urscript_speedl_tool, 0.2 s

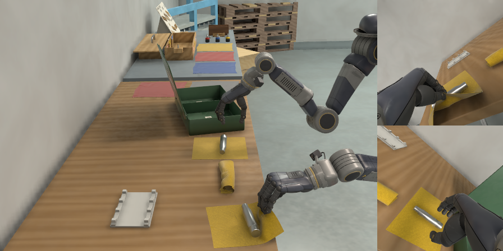R 137 590 1461, 1 100 0, -100 1 6, 50, tips 15 14 124, 21 79 126, 4 79 125, -12 80 122, -28 81 109. L 178 647 987, -53 85 -3, 84 53 5, 0, tips 16 -44 125, 22 -52 126, 3 -47 125, -13 -47 121, -27 -49 110. Base. Camera 1542, -1 38 92, 100 4 0

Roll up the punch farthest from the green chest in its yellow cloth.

speedl(in_tool([0.000, 0.000, 0.000, 0.00, 0.00, 0.00]), a=5) # right
rq_move(122) # right
set_thumb([0.000, 0.000, 0.000]) # right
set_index([0.000, 0.000, 0.000]) # right
set_middle([0.000, 0.000, 0.000]) # right
set_ring([0.000, 0.000, 0.000]) # right
set_little([0.000, 0.000, 0.000]) # right
speedl(in_tool([-0.002, -0.051, 0.011, -0.50, -0.01, -0.03]), a=5) # left
rq_move(255) # left
set_thumb([0.000, 0.000, 0.000]) # left
set_index([0.000, 0.000, 0.000]) # left
set_middle([0.000, 0.000, 0.000]) # left
set_ring([0.000, 0.000, 0.000]) # left
set_little([0.000, 0.000, 0.000]) # left
set_base([0.000, 0.000, 0.00])
